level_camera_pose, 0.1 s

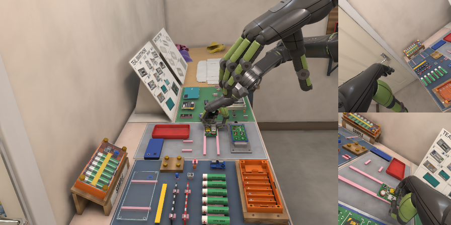R 131 515 942, -11 98 -14, -98 -9 17, 6, tips 17 31 107, 18 62 108, 6 43 74, -10 40 66, -22 39 60. L 139 154 412, 0 100 0, 99 0 -12, 96, tips 15 12 123, 21 -106 124, 4 -106 125, -13 -107 122, -28 -104 102. Base. Camera 1368, -3 42 91, 100 7 0
R533629486489598486402491517006t500500500i500500500m500500500r500500500l500500500 L535538353500600500599500488096t500500500i500500500m500500500r500500500l500500500 B500500500

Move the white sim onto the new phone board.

R533629485
